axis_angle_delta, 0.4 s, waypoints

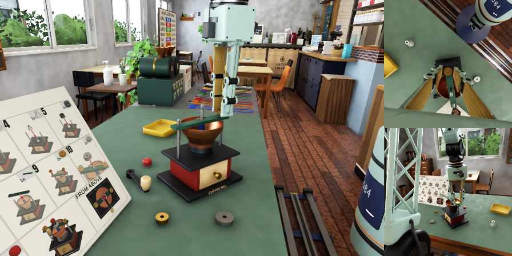R 544 -13 203, 0 0 -100, -52 85 0, 38. Camera 503 674 380, 17 -93 -34, -98 -19 2

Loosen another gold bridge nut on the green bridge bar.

position: 0.0 0.0 0.0; rotation: -0.01 -0.02 1.00 0.4; gripper: 0.0
